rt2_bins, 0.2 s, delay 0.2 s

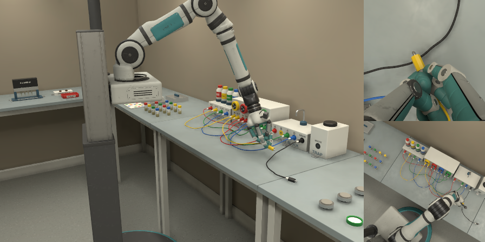R 595 -180 56, 18 -41 -90, -49 75 -44, 17, tips 0 30 94, 9 -2 147, -2 -7 133, 7 -11 113, -10 -2 148. Base. Camera -125 -1477 578, 25 93 -27, 96 -27 -3

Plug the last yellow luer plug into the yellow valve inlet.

0 134 140 129 135 127 155 224 128 128 128 128 128 128 128 128 128 128 128 128 128 128 128 128 128 128
